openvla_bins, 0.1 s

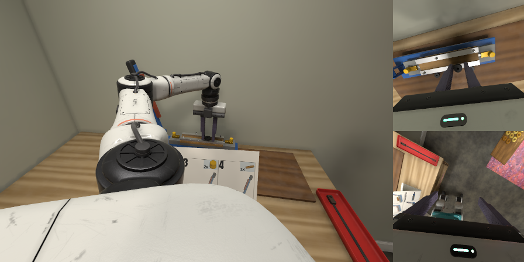R 372 140 -23, 0 85 53, 18 52 -83, 128. L 53 29 789, 0 84 54, 97 12 -19, 35. Base. Head 80 32. Camera 567, 0 -85 -53

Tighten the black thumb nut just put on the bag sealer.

128 128 128 128 128 128 255 128 128 128 128 91 105 69 128 128 128 128 128
